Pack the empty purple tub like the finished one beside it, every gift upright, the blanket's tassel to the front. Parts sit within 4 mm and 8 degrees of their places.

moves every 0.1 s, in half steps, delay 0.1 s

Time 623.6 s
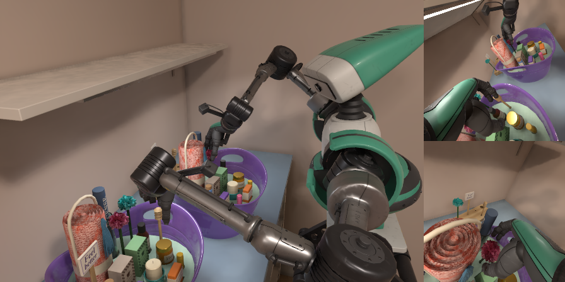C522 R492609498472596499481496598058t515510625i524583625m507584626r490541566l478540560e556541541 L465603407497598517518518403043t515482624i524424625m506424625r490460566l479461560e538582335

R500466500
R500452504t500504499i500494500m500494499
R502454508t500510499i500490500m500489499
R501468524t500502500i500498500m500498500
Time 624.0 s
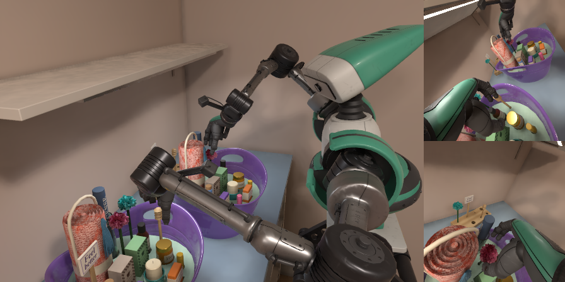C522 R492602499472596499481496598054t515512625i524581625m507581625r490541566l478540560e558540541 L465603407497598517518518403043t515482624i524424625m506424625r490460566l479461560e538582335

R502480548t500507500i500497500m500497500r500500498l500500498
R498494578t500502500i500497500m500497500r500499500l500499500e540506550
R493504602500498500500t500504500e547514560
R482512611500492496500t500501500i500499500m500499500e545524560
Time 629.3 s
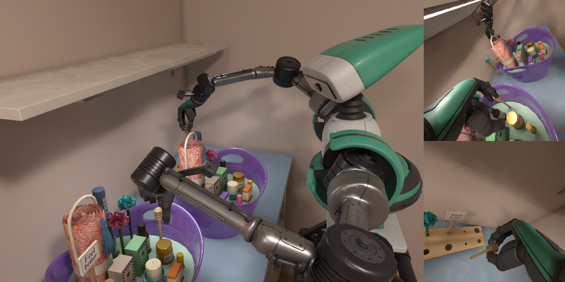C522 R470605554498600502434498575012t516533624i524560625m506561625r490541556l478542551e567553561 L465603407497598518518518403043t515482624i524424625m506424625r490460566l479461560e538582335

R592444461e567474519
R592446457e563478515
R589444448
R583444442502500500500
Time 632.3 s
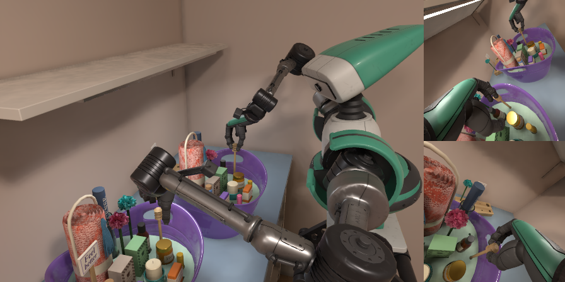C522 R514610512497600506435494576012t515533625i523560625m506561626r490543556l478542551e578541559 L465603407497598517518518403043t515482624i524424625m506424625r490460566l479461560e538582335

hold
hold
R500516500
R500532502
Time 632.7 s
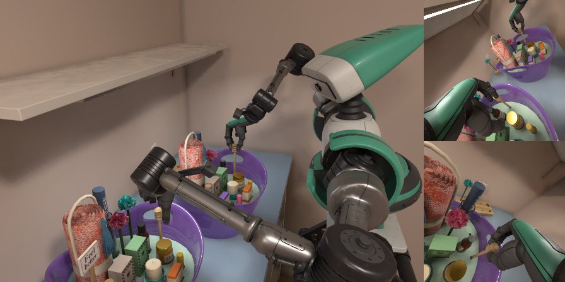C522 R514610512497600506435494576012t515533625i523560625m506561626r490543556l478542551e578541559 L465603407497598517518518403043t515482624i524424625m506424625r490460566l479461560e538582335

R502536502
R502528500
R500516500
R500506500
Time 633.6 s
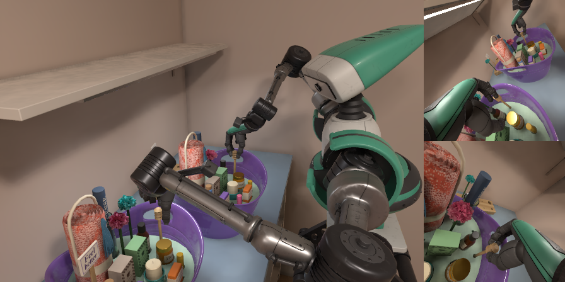C522 R514617512497600506435494576013t515533625i524560625m506561626r490543556l478542551e575543559 L465603407497598517518518403043t515482624i524424625m506424625r490460566l479461560e538582335

Rt500498500i500502500m500502500
Rt500498500i500503500m500503500
Rt500497500i500503500m500503500
Rt500492500i500508500m500508500r500498504l501498502
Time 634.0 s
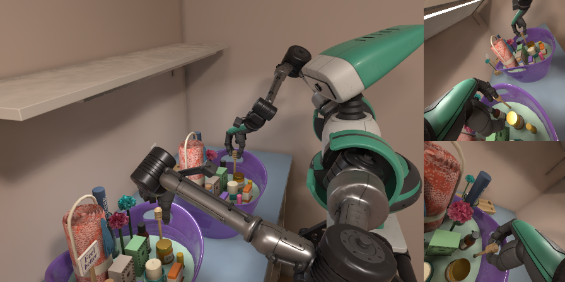C522 R514617512497600506435494576018t515530625i524563626m506563626r490543556l478542551e575543559 L465603407497598517518518403043t515482624i524424625m506424625r490460566l479461560e538582335

Rr500499504l500499503
Rm500505499r500498507l501498506
Rl500499504
Rr500500504
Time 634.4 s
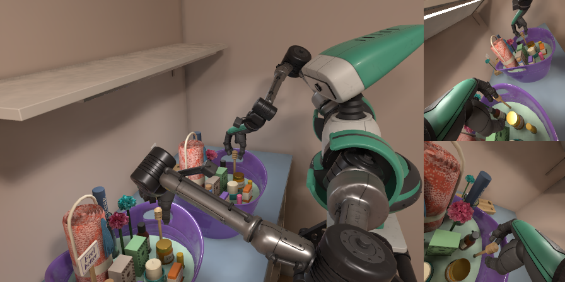C522 R514617512497600506435494576032t514523625i524570625m506570625r490541562l479540556e575543559 L465603407497598517518518403043t515482624i524424625m506424625r490460566l479461560e538582335

Rt501500499r500500502l500500502
R500488500r500500502
R500470500e514486497
R500458500t500505500i500495500m500496500r500499502l501499502
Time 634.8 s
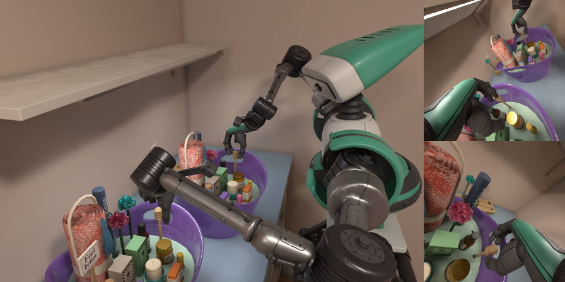C522 R514615512497600506435494576032t515523624i524570626m506570625r490541565l478540558e576542559 L465603407497598517518518403043t515482624i524424625m506424625r490460566l479461560e538582335

R496456502t500504500
R486466507m500496500
R465478514502496500500m500499500
R443490523504490498500t500505499i500497499m500498499r500500499l500500499
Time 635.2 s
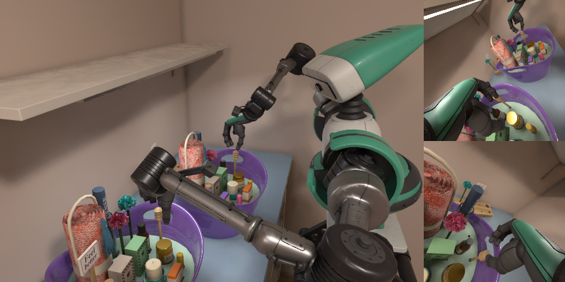C522 R512608513497600506435494575024t515527624i524565626m506566625r490540566l479539560e578540559 L465603406497598517518518403043t515482624i524424625m506424625r490460566l479461560e538582335

R420498532506484494500t500499500i500499500m501500500r499500500l500501500e478508495
R406502539508478492500t500504499i500497499m500498499r500500499l500500499e472510493
R400504543510474493500t500507498i499496499m500496499r500500497l500501498e468514492
R400506545512470493500t500499500i500501500m500501500r500501500l500500501e464518492
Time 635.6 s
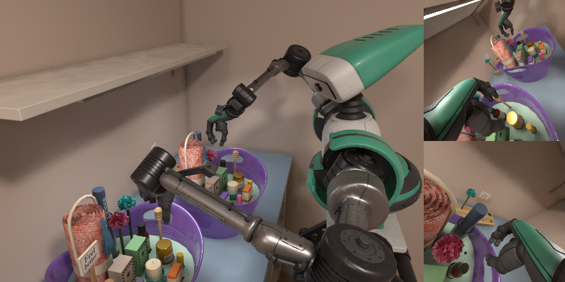C522 R496607520501599510426494566020t515529624i524563625m506565624r490540566l479539559e574542558 L465603407497598517518518403043t515482624i524424625m506424625r490460566l479461560e538582335

R400506545512468493500t500502500i500499500m500499500r500501500l500500501e462520490
R400506545512466493500t500496502i500504501m500502501r500500502e461520486
R399506547512466491500t500501500i500499500m500499500e459522484
R400504545514466491500t500498501i500502501m500500501e455526482
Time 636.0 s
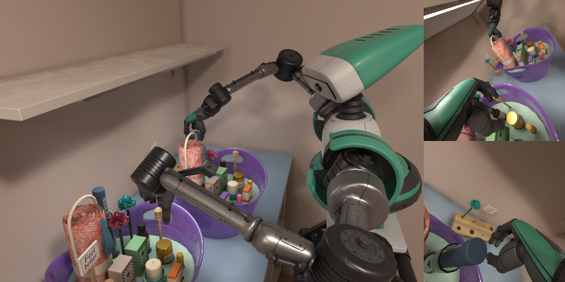C522 R476609529504598519412495548018t515530624i523563625m506565625r490540566l479539559e567546556 L465603407497598517518518403043t515482624i524424625m506424625r490460566l479461560e538582335

R400504545514466493500e451528478
R400508543512468493500e447532471
R400508541510470493500i500501500e444538465
R400510537510474495500e442544457
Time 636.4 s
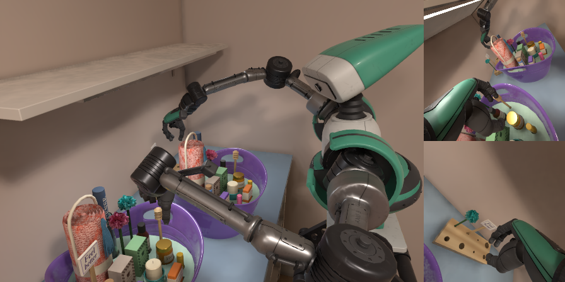C522 R455610538506596529404498527020t515529624i524564626m506565625r490540566l479539559e556551551 L465603407497598517518518403043t515482624i524424625m506424625r490460566l479461560e538582335

R406510535508478496500e442548451
R422510528506486498500
R443504521504492500500
R465504510
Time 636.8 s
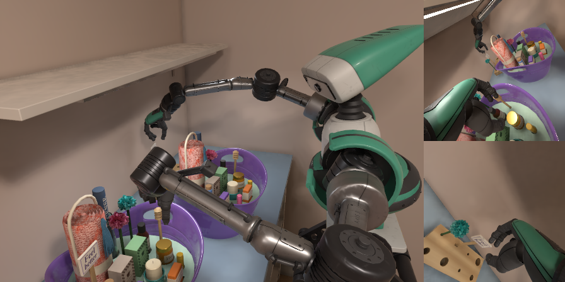C522 R438611545506594534401501514021t515529624i524565626m506564625r490540566l479539559e544561541 L465603407497598517518518403043t515482624i524424625m506424625r490460566l479461560e538582335

hold
hold
hold
R494512502
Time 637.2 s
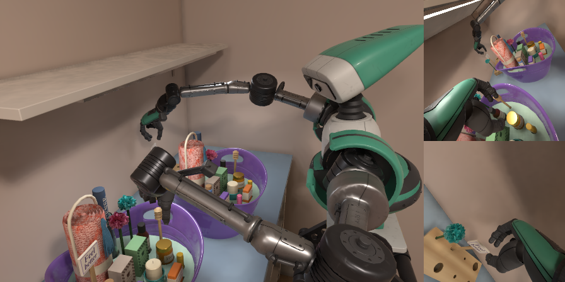C522 R435612546505594534401500513021t515529624i524565626m506564625r490540566l479539559e541564537 L465603407497598517518518403043t515482624i524424625m506424625r490460566l479461560e538582335

R488526501500498500500
R490542499
R494546500t500503500i500496500m500497500
R500542500t500505500i500494500m500495500
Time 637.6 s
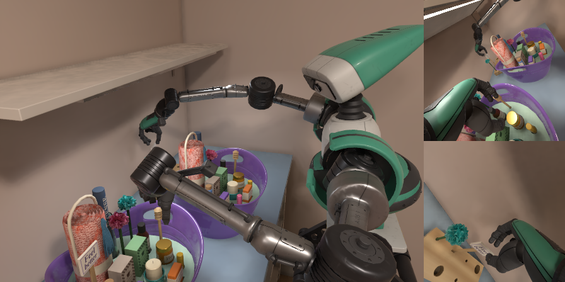C522 R433618546505594534401500512021t515529624i524565626m506564625r490540566l479539559e540567536 L465603407497598517518518403043t515482624i524424625m506424625r490460566l479461560e538582335

R502530500t500505500i500494500m500495500
R502516500t500505500i500494500m500495500
Rt500505500i500494500m500495500
Rt500505500i500494500m500495500
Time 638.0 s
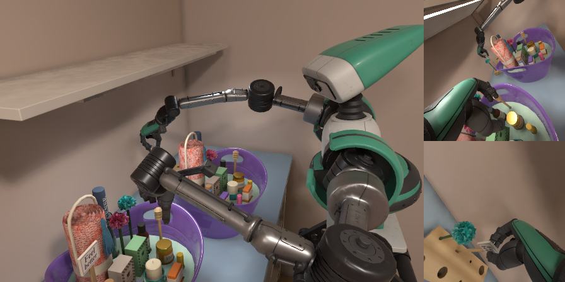C522 R433623546505594534401500512007t515535625i524557626m506558625r490540566l479539559e539570537 L465603407497598517518518403043t515482624i524424625m506424625r490460566l479461560e538582335

Rt500505500i500493500m500495500
Rt500501500m500494500
R500496502t500504499i499497499m500498499
R500486502t501509497i499496498m500498498r500500498l500500498
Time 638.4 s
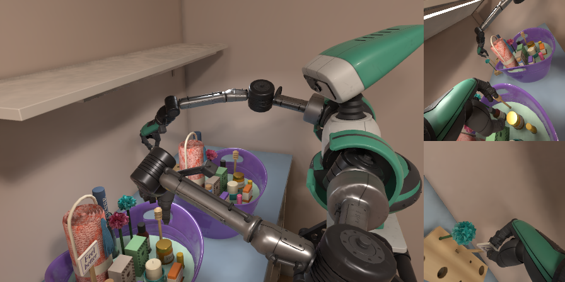C522 R433623546504594534401500512002t515536625i524553626m507553626r490540566l479539559e539570537 L465603407497598517518518403043t515482624i524424625m506424625r490460566l479461560e538582335

R500474500t501515495i498496498m499497497r500500497l501500497
R500460498i499495497
R500456498i498493497m499494497r500500497l501501497
R500460500r500500497
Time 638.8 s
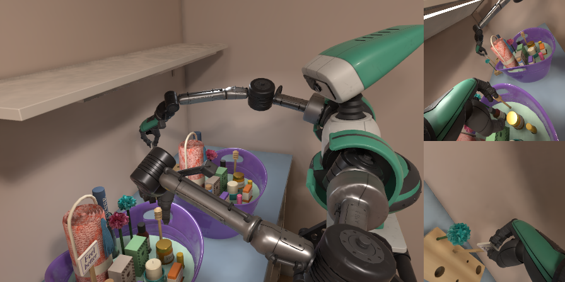C522 R433617546504594534401500512001t515538624i524553626m506555625r490540563l479539557e539569537 L465603407497598517518518403043t515482624i524424625m506424625r490460566l479461560e538582335

R502472500l500500498
R502484500r500500497l500500498e504488498
Re504490498
R500498500r500501497l500501498
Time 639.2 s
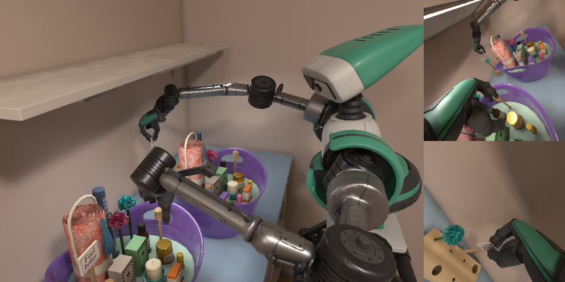C522 R433613546505594534401500512000t515538624i524553626m506554625r490540560l479540554e540566536 L465603407497598517518518403043t515482624i524424625m506424625r490460566l479461560e538582335

hold
hold
R520492499r499501498l500501498
R544484498
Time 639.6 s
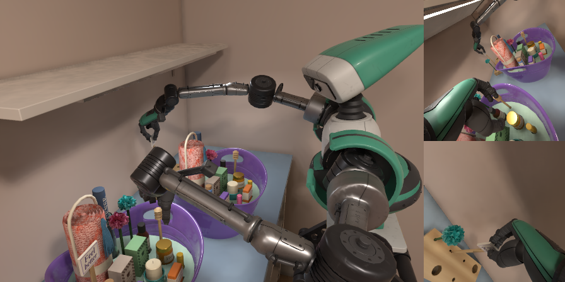C522 R433613546505594534401500512000t515538624i524553626m506554625r491541558l479541552e540566535 L465603407497598517518518403043t515482624i524424625m506424625r490460566l479461560e538582335

R576472498
R596466495t502512496r500502499e578440574
R609460491e587444570
R611460490e589452561
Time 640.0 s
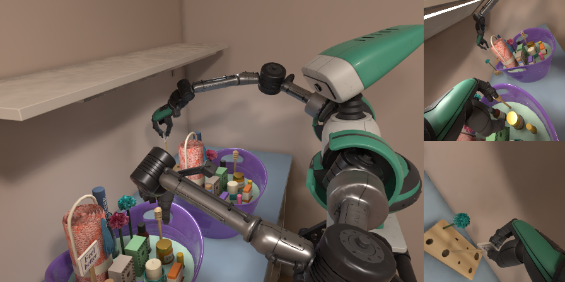C522 R449607545504594535401499512000t515538624i524553626m506554625r490542556l478541551e551557548 L465603407497598517518518403043t515482624i524424625m506424625r490460566l479461560e538582335

R611462490e589464555
R609460489e586472546
R609458489e584478540
R609456487e584484536
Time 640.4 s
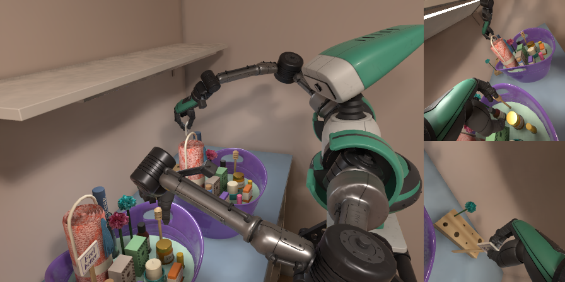C522 R471599543503594535401499512000t515538624i524553626m506554625r490543556l478541551e569549559 L465603407497598518518518403043t515482624i524424625m506424625r490460566l479461560e538582335

R609456485e582492532
R609454485e581496528
R607454483500504498500e571510528
R605450479500510500500e559514523
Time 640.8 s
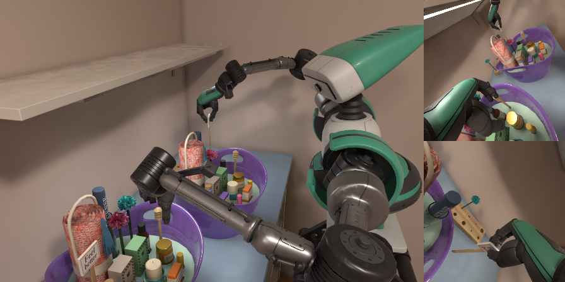C522 R493591540503594535401499512000t515538624i524553626m506554625r490543556l478541551e586547566 L465603407497598518518518403043t515482624i524424625m506424625r490460566l479461560e538582335

R601450475500522500500
R598446471502530502500e526496501
R594444463504534502500
R587442452504534502500
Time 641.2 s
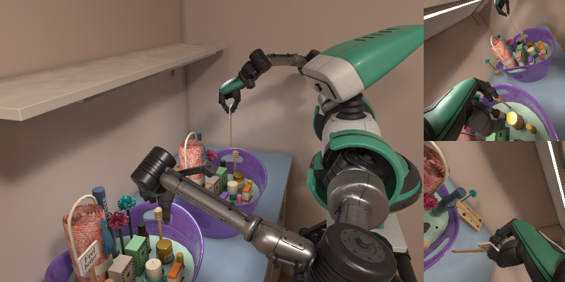C522 R513581535506594535404496527000t515538624i524553626m506554625r490543556l478541551e596548570 L465603407497598517518518403043t515482624i524424625m506424625r490460566l479461560e538582335

R571440438504528500500
R554442423502522500500
R521452407e465428436
R489464397e450428423
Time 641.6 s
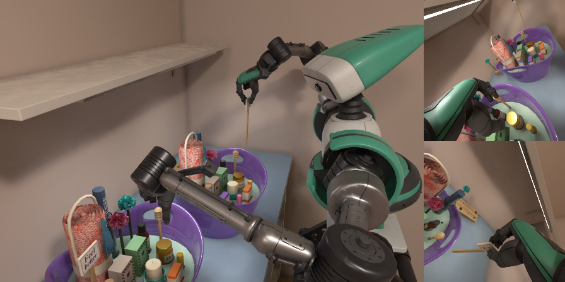C522 R527570522510593535410493544000t515538624i524553626m506554625r490543556l478541551e595540564 L465603407497598517518518403043t515482624i524424625m506424625r490460566l479461560e538582335

R459480396e432440416
R441492399e424456414
R431502406e422468414
R426508410e424478414
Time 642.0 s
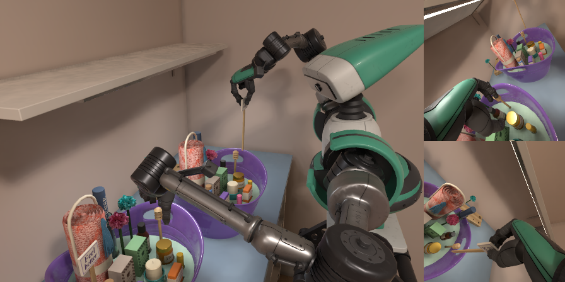C522 R517566499512593536411494544000t515538624i524553626m506554625r490543556l478541551e579526544 L465603407497598517518518403043t515482624i524424625m506424625r490460566l479461560e538582335

R424514414e426490414
R420516416e430500412
R418518420e432508410
R416520422e436516411
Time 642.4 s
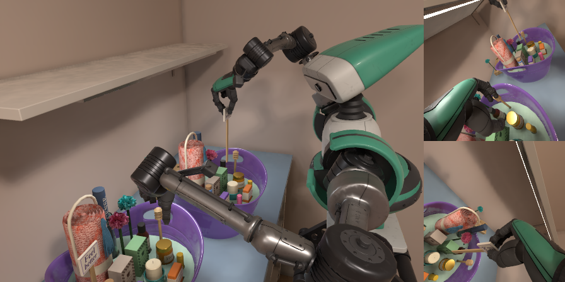C522 R503569484512593536411495544000t515538624i524553626m506554625r490543556l478541551e568525530 L465603407497598517518518403043t515482624i524424625m506424625r490460566l479461560e538582335

R418522426e436526413
R421524430e432544422
R437522445e437550443
R454524462e450548463
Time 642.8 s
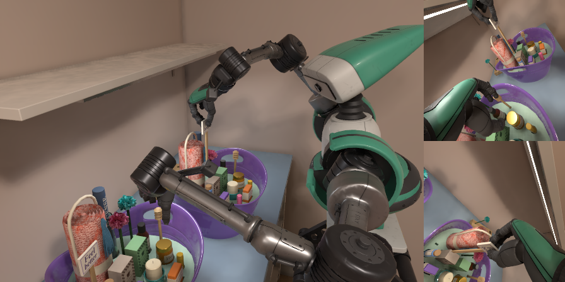C522 R487573469512593535411495544000t515538624i524553626m506554625r490543556l478541551e555530513 L465603406497598517518518403043t515482624i524424625m506424625r490460566l479461560e538582335

R473532481e461540486
R486548491e468538502
R496570498500500500500
R500586500e471542517
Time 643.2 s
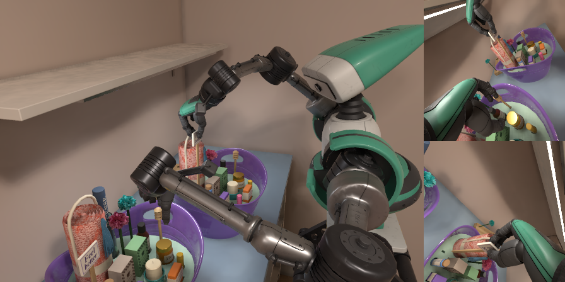C522 R482581465512593535410494544000t515538624i524553626m506554625r490543556l478541551e547539508 L465603407497598517518518403043t515482624i524424625m506424625r490460566l479461560e538582335

R500574502e471544519
R500554500
R500526500
hold
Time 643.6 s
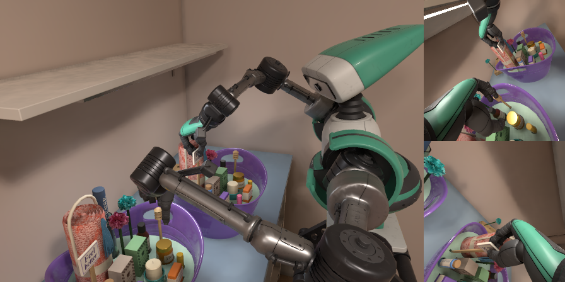C522 R482595465512593535410495544000t515538624i524553626m506554625r490543556l478541551e541547511 L465603407497598517518518403043t515482624i524424625m506424625r490460566l479461560e538582335

hold
hold
R500500502
R498502504498502500500
R494506506
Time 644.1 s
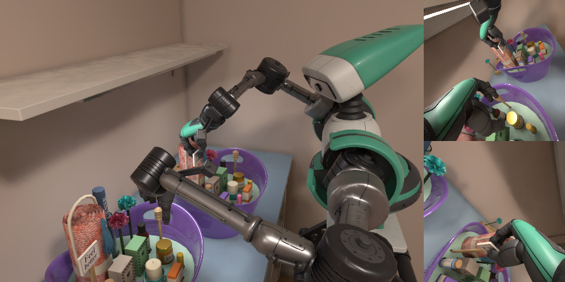C522 R482595465512593535410495544000t515538624i524553626m506554625r490543556l478541551e541547511 L465603407497598517518518403043t515482624i524424625m506424625r490460566l479461560e538582335

R494506508498502500500
hold
hold
hold
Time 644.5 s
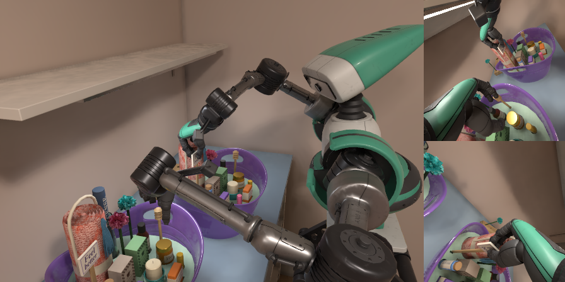C522 R481596466512593534411495545000t515538624i524553626m506554625r490543556l478541551e541548512 L465603407497598517518518403043t515482624i524424625m506424625r490460566l479461560e538582335

R500496498498498498500
hold
R500502498
R502510500
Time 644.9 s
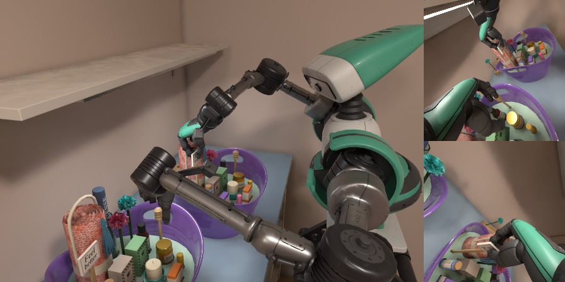C522 R481596466513593533411497545000t515538624i524553626m506554625r490543556l478541551e541548512 L465603407497598517518518403043t515482624i524424625m506424625r490460566l479461560e538582335

R502514500
R500514500
R500510500
hold
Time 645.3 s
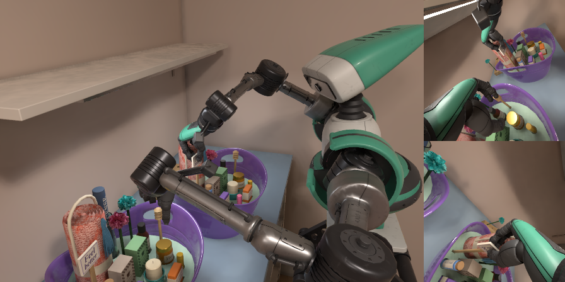C522 R481599466513593533411496545000t515538624i524553626m506554625r490543556l478541551e540549513 L465603407497598517518518403043t515482624i524424625m506424625r490460566l479461560e538582335

hold
hold
R502516500e492516504
R502532500e486530507
R500538500e486532507
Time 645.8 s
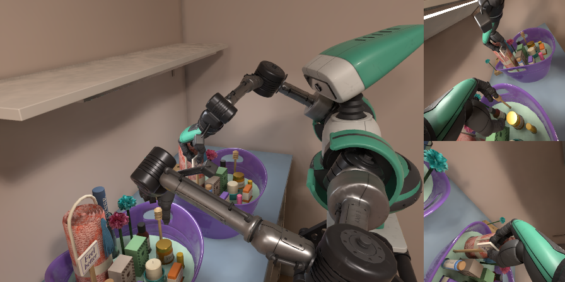C522 R481601466513593533411497545000t515538624i524553626m506554625r490543556l478541551e540550513 L465603406497598517518518403043t515482624i524424625m506424625r490460566l479461560e538582335

R500528500
R500516500
hold
hold
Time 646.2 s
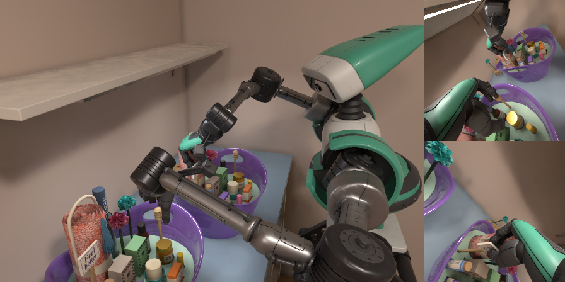C522 R481606466513593533411496545000t515538624i524553626m506554625r490543556l478541551e538555514 L465603407497598517518518403043t515482624i524424625m506424625r490460566l479461560e538582335

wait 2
Rt501507498i499496499m500497499
Rt501500500i500499500m500499500
Rt500499500i500501500m500501500
Rt500498500i500502500m500502500
Rt500498500i500503500m500503500
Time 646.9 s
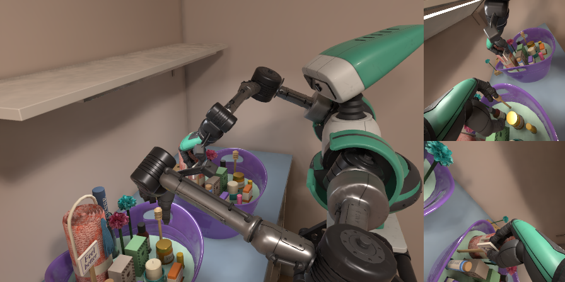C522 R481606466513593533411496545003t515536625i524554626m506555625r490543556l478541551e538555514 L465603407497598517518518403043t515482624i524424625m506424625r490460566l479461560e538582335

Rt500498500i500503500m500503500
Rt500495500i500507500m500506500r500498504l500500502
Rl500499503
Rr500498507l501498506
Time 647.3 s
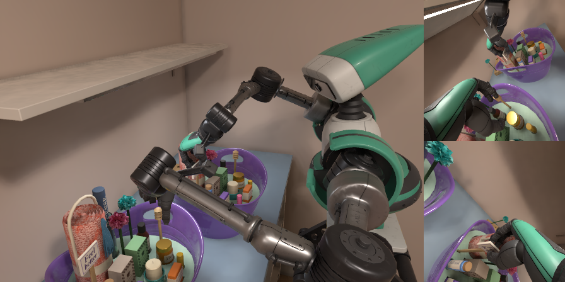C522 R481606466513593533411497545011t515533625i524559626m506560625r490542557l478541552e538555514 L465603407497598517518518403043t515482624i524424625m506424625r490460566l479461560e538582335

Rt500499500r500499505l500499503
Rr500500504
Rr500500502l500500502
R502488500r500500502
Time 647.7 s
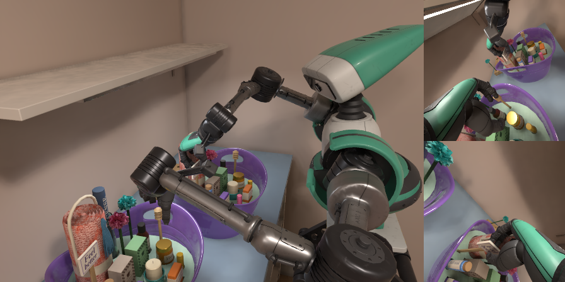C522 R481606466513593533411497545016t515531625i524562626m506562625r490541563l478540556e538555514 L465603407497598517518518403043t515482624i524424625m506424625r490460566l479461560e538582335

R502468500r500500502
R496448502t500496500i500504500m500505500l500500502
R490438501t500490500i500510500m500510500r500500501
R476448507t500485500i500515500m500515500
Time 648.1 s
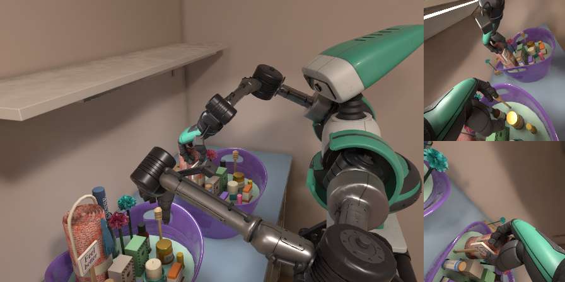C522 R480599466513593533411496545020t515529625i524564626m506565625r490541565l478540558e538553514 L465603407497598517518518403043t515482624i524424625m506424625r490460566l479461560e538582335

R453468512t500482500i500518500m500517500
R431496521t500485500i500515500m500515500l501499501e495508478
R414518530498500502500e485530481
R410532541496498504500i500504499e482546499
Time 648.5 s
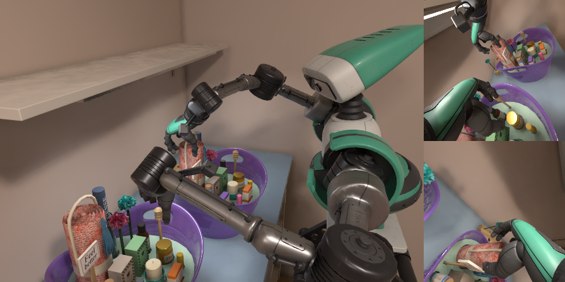C522 R470594469513593533411497545058t515510625i524584626m506584626r490540566l479539559e538552510 L465603407497598517518518403043t515482624i524424625m506424625r490460566l479461560e538582335

R413540556490496503500e481548515
R422540570486494505500e488550543
R436536585484494507500e493548562
R447532595482492509500e500534578
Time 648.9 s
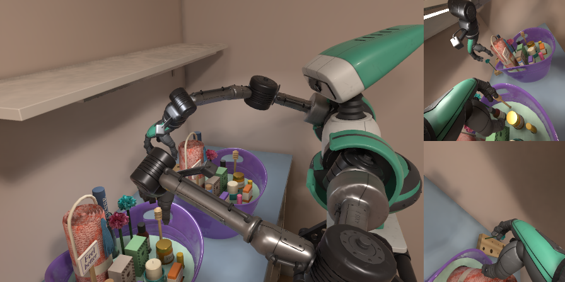C522 R453602480511596526409498542063t515508625i524586625m506586625r490540566l479539560e535561512 L465603406497598517518518403043t515482624i524424625m506424625r490460566l479461560e538582335

R455530602482492509500
R459522604482492509500
R463524604482492507500
R463520604482494505500
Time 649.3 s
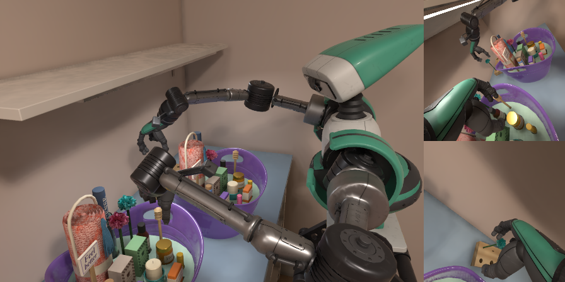C522 R443607500505599514407499538063t515508625i524586625m506586625r490540566l479539560e536568527 L465603407497598517518518403043t515482624i524424625m506424625r490460566l479461560e538582335

R463520604482494505500
R463522598484494505500
R465522592488496505500
R472520575494498504500
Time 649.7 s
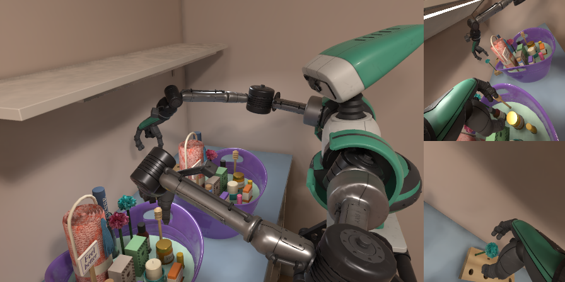C522 R436612520501600502406500533063t515508625i524586625m506586625r490540566l479539560e539574537 L465603407497598517518518403043t515482624i524424625m506424625r490460566l479461560e538582335

R481518553
R489512527
R495506512
hold
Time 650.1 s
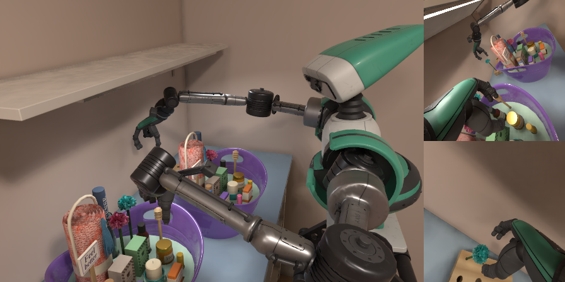C522 R432615529500600501406500533063t515508625i524586625m506586625r490540566l479539560e538577537 L465603407497598517518518403043t515482624i524424625m506424625r490460566l479461560e538582335

hold
hold
R504510496
R506524492
R504540492e503512510
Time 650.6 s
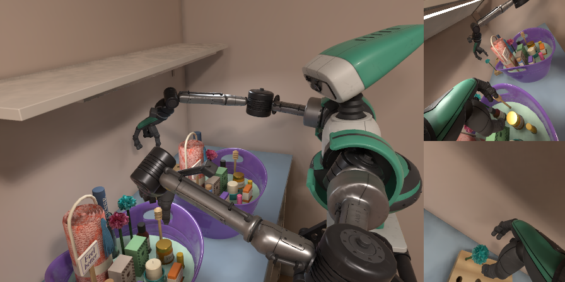C522 R432616529500600501406500533063t515508625i524586625m506586625r490540566l479539560e539577538 L465603407497598517518518403043t515482624i524424625m506424625r490460566l479461560e538582335

R502546496t500501500i500496501m500497500e500514506
R500540500t500507500i500491501m500491500e502514504
R500530500t500510500i500488500m500488500
Rt500510500i500496500m500495500
